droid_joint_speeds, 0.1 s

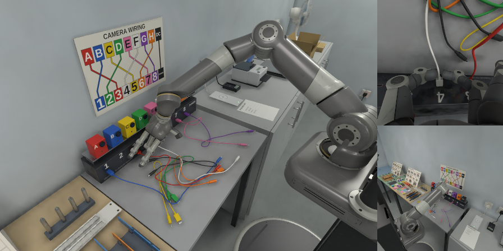R joints 5 59 52 91 -78 51 -48, 653 340 881, 24 16 -96, -29 95 8, 7, tips 0 -17 158, 30 124 158, 0 13 160, -30 124 158. Torso joints 773. Base. Camera 1 725 1558, 59 -54 -60, -67 -75 1

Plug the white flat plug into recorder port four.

[-0.03, 0.03, 0.00, -0.08, 0.02, 0.03, -0.06, 1.00, 0.000, 0.000, 0.000, 0.000, 0.000, 0.000, 0.000, -0.009, 0.000, 0.000, 0.000, 0.000, 0.000, 0.000, 0.000, 0.00]
